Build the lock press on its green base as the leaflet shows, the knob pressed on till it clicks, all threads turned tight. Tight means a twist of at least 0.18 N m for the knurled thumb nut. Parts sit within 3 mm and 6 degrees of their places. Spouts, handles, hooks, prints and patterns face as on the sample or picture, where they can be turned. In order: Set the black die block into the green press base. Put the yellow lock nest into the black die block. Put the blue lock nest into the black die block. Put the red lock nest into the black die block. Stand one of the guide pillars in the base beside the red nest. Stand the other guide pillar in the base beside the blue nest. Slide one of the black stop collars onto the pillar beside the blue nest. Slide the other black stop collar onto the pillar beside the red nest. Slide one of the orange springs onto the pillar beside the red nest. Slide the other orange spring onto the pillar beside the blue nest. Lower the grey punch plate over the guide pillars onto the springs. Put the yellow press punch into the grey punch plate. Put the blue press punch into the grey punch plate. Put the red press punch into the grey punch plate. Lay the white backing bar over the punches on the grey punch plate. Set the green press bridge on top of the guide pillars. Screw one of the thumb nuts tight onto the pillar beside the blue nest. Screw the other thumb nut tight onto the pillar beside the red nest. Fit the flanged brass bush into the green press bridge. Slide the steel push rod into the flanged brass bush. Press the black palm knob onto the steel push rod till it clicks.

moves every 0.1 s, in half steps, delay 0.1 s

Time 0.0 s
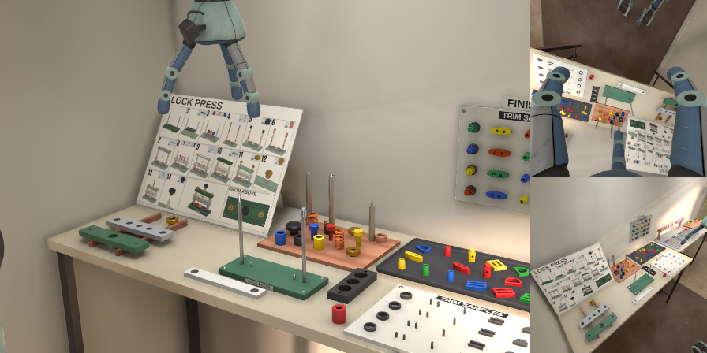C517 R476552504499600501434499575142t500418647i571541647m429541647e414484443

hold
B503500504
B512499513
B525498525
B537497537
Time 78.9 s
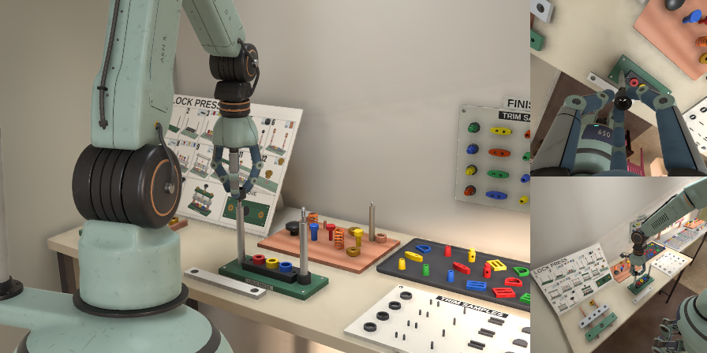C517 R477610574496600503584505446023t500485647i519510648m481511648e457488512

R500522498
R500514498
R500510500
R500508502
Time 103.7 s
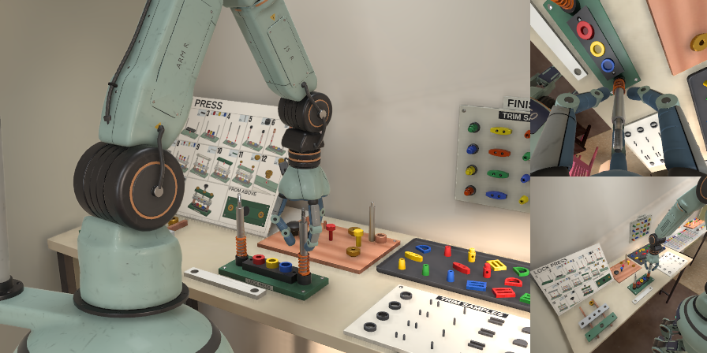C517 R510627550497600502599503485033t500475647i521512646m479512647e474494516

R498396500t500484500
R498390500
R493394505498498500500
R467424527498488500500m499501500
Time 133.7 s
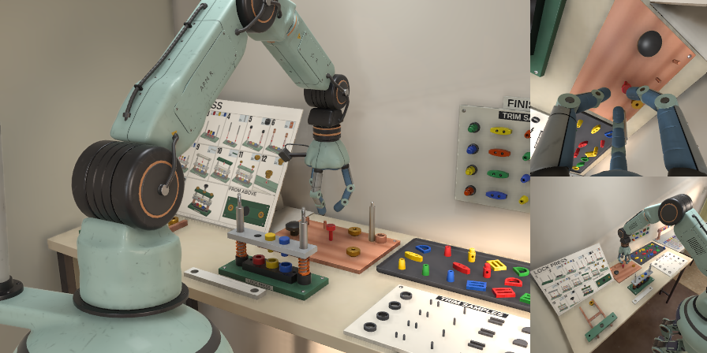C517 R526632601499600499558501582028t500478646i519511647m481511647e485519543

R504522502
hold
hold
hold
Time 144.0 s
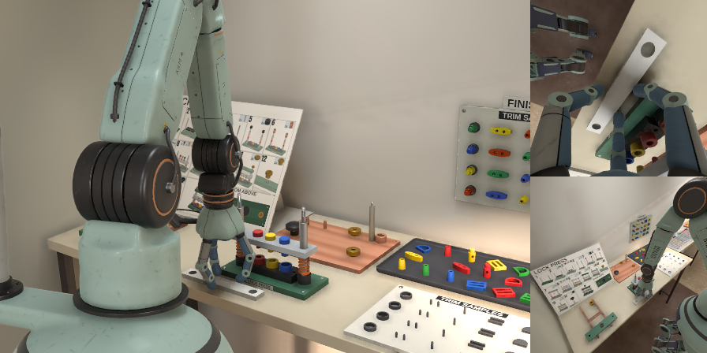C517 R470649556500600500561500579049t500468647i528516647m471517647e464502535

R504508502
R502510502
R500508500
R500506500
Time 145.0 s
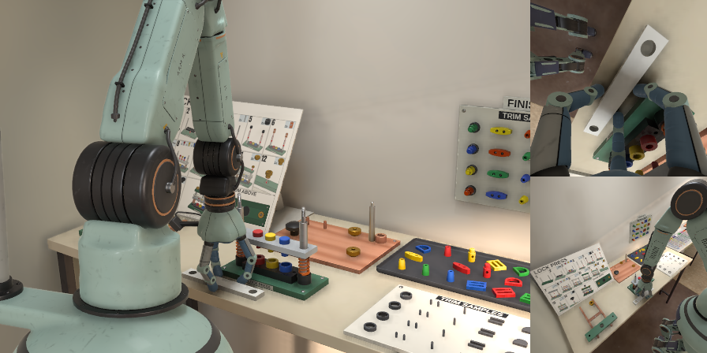C517 R471651556500600500560500580049t500468647i528516646m471516646e464503537

Rt500506500
Rt500506500i496497500m504498500
Rt500501500i496497500m504497500
Ri496497500m500499500
Rt500504499i498498499m502498499
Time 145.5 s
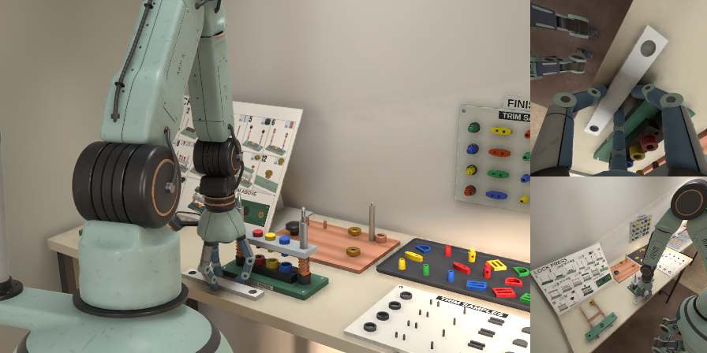C517 R470651556500600500560500580040t500471647i524514647m476514647e464503537

Rt500509497i494497497m506496497
Rt500513496i490494496m511494496
Ri489493496m512493496
Ri492493496m509493496
Ri494492497m505493497
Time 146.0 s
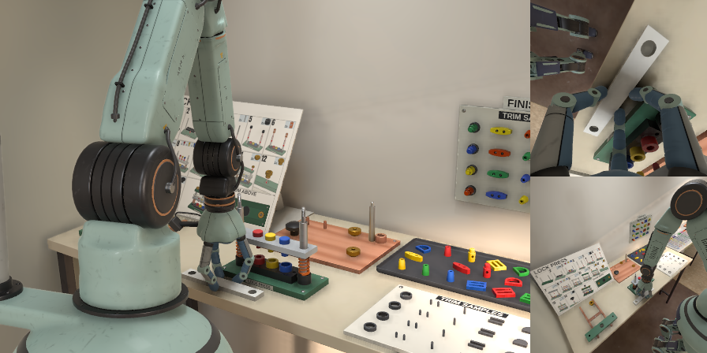C517 R470651556499600499560501580033t500473646i520514645m481513645e464504537

Ri496492497
Rm503492498
Ri493494497m506494497
R502500502
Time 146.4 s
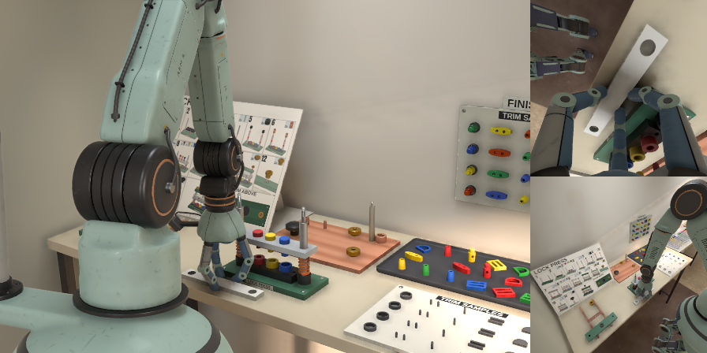C517 R470651556499600499560501580032t500473647i519513645m482513645e464504537

R502480502
R500452500
R500422498
R500406498
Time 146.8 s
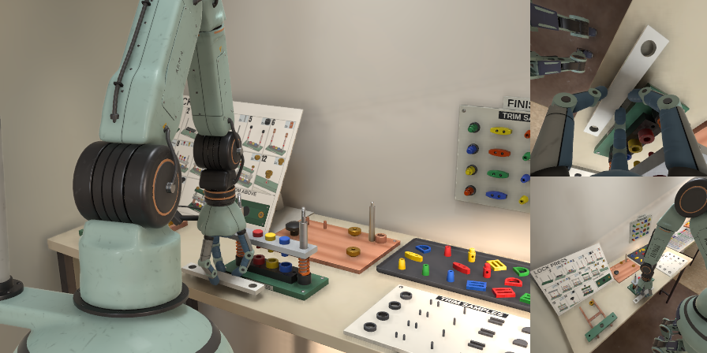C517 R471648556500600500560501580032t500473647i518514645m482513645e463500532

R502398500
R506398501
R524404504498502500500
R543412511
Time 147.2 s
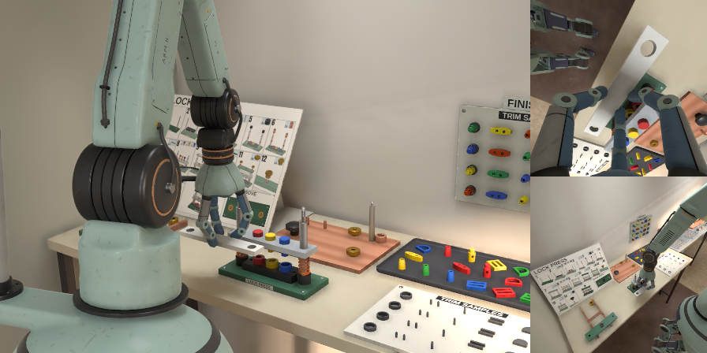C517 R471625556500600500560500580032t500473647i518514645m482513645e456488513

R561426516
R576436522
R582448523498500502500
R580460522t500511496i495492497m506492497
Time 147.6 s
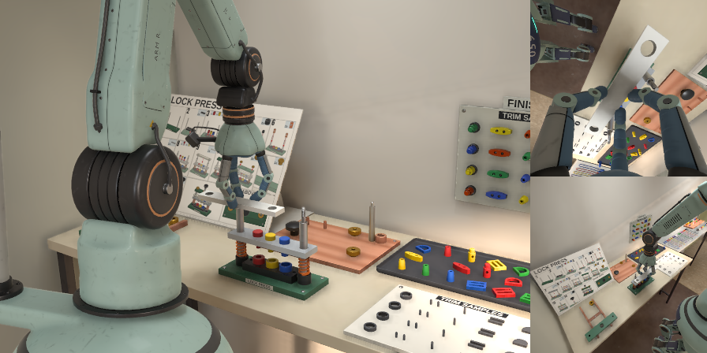C517 R483608560499600500561501579032t500473647i518514645m482514645e455485504

R553496516
R525526509
R510524503i494494497m506493497
hold
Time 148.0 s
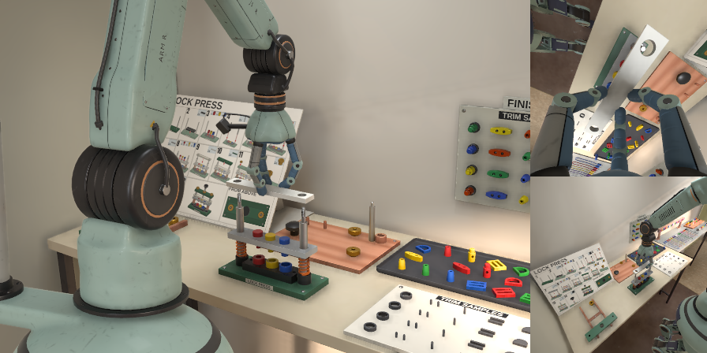C517 R495606563498600499561502579031t500473647i518513645m483513645e460487508

hold
R498500500
hold
hold
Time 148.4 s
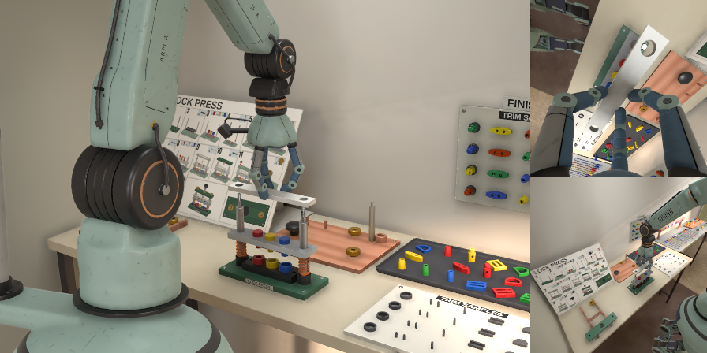C517 R496607563498600499561502579031t500473647i518514645m483513645e460487509

hold
R500500502
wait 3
R500502498
R500508496498500500500
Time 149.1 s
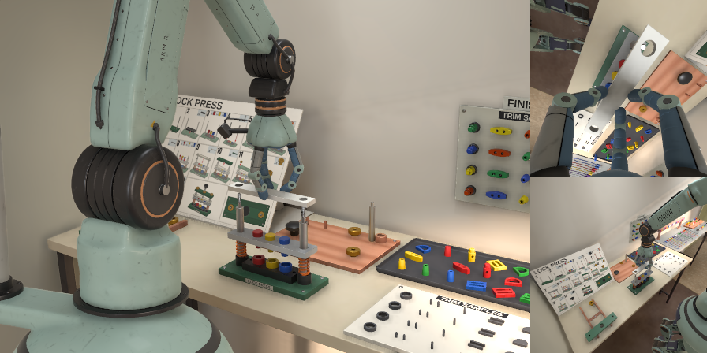C517 R496608564499600499561502579031t500473647i518514645m483513645e460487509

R498518498
R498528500
R500532500
R500530500
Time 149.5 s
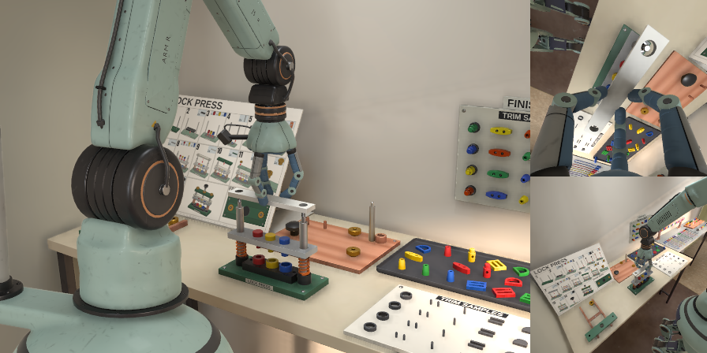C517 R495611563499600498561502579031t500473647i518514645m483513645e462488511

R500522498
R500512500
R500508500
R500508500
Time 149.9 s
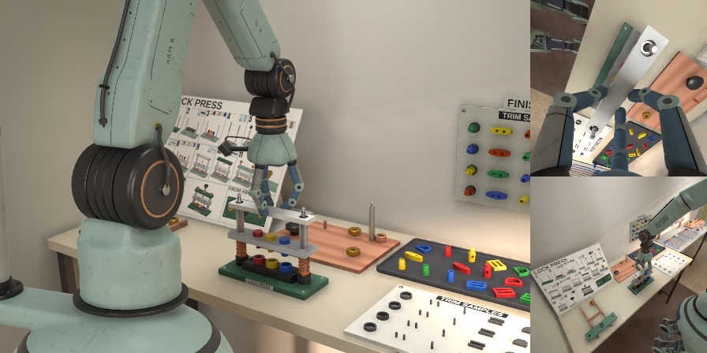C517 R495616563499600498561502579031t500473647i518514645m483513645e463490514

R500506500
hold
hold
hold
R500506500
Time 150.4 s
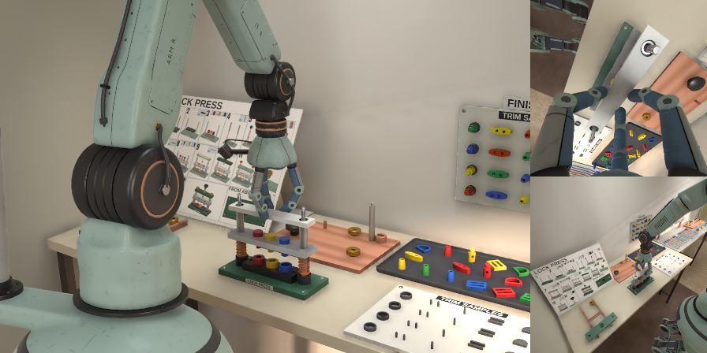C517 R495618563499600498561502579031t500473647i518514645m483513645e464490515

R500514500
R500524500
R500530500
R500532500
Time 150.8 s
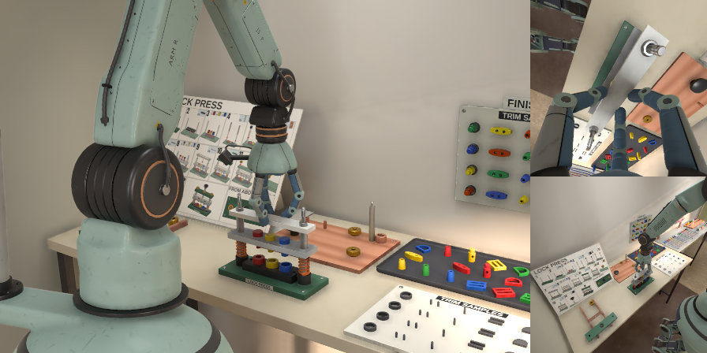C517 R495621563499600498561502579031t500473647i518514645m483513645e465491517

R500528500
R500518498
R500512500
hold
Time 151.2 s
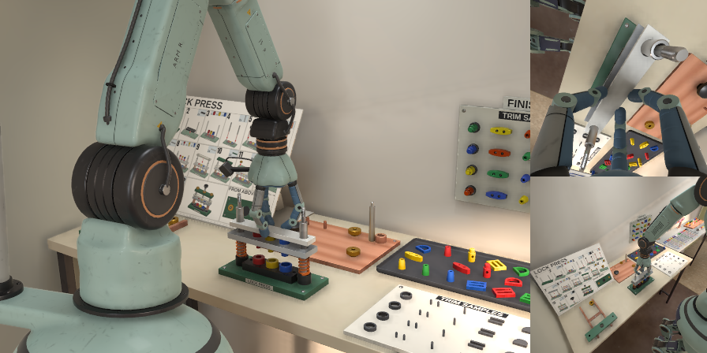C517 R496627563499600498561502579031t500473647i518514645m483513645e467494520

hold
Ri495492497
hold
Rt500508497i496494498m505495498
Rt500503499i499498499m502498499
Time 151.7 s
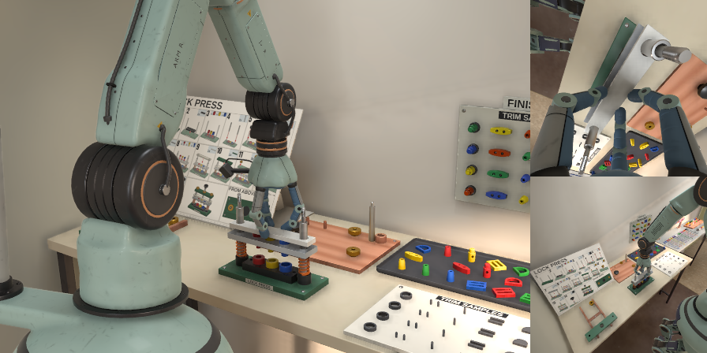C517 R495627563499600498561502579031t500473647i518513645m483513645e468494521

Rt500499500i501501500m499500500
Rt500497500i503502500m497501500
Rt500496500i504502500m496502500
hold
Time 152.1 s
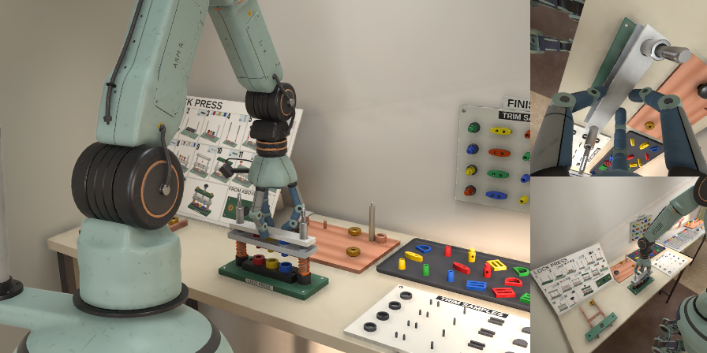C517 R495627563499600498561502579035t500471647i519515645m482515645e468494521

Rm496501500
Ri503500501m496501501
Ri504500501m496500501
R500498500i504500501m496500501
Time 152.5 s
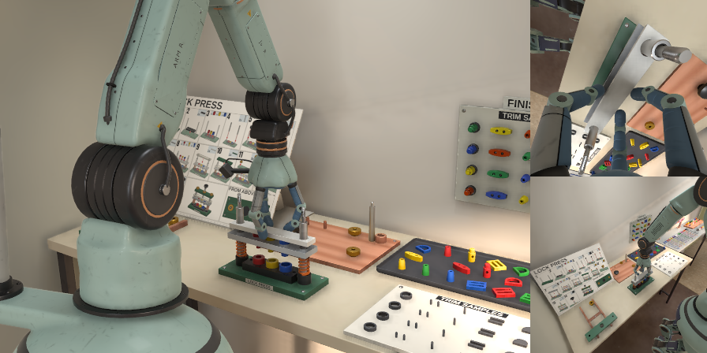C517 R495627563499600498561502579042t500468647i522516645m478516645e468494521

R500494500i503500501
R500484500i502500501
R500478500
R500484500i501500500
